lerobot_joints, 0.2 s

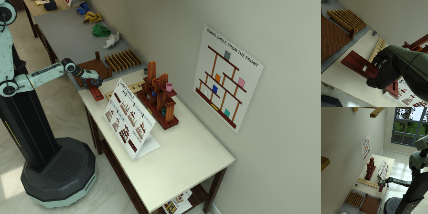R joints -60 -22 116 -4 -58 6, 251 307 917, 0 0 -100, 58 81 0, 49, tips 20 19 149, 31 88 150, 8 88 150, -13 50 69. Torso joints 835. Base. Camera 1157 -763 2111, -25 65 -72, 92 39 4
{"j1.pos": -59.5, "j2.pos": -21.7, "j3.pos": 116.2, "j4.pos": -3.7, "j5.pos": -57.7, "j6.pos": 6.2, "grip.pos": 43, "thumb_x.pos": 19.7, "thumb_y.pos": 19.3, "thumb_z.pos": 148.7, "index_x.pos": 30.7, "index_y.pos": 87.8, "index_z.pos": 149.9, "middle_x.pos": 8.2, "middle_y.pos": 87.9, "middle_z.pos": 149.7, "ring_x.pos": -13.3, "ring_y.pos": 49.7, "ring_z.pos": 69.3, "t1.pos": 834.8, "forward.pos": 0.0, "left.pos": 0.0, "turn_left.pos": 0.0}

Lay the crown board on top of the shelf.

{"j1.pos": -55.9, "j2.pos": -18.3, "j3.pos": 121.8, "j4.pos": -1.1, "j5.pos": -66.7, "j6.pos": 1.6, "grip.pos": 30, "thumb_x.pos": 22.7, "thumb_y.pos": 57.3, "thumb_z.pos": 138.6, "index_x.pos": 28.8, "index_y.pos": 68.1, "index_z.pos": 145.0, "middle_x.pos": 7.4, "middle_y.pos": 68.1, "middle_z.pos": 142.8, "ring_x.pos": -13.3, "ring_y.pos": 50.5, "ring_z.pos": 67.6, "t1.pos": 834.8, "forward.pos": 0.0, "left.pos": 0.0, "turn_left.pos": 0.0}
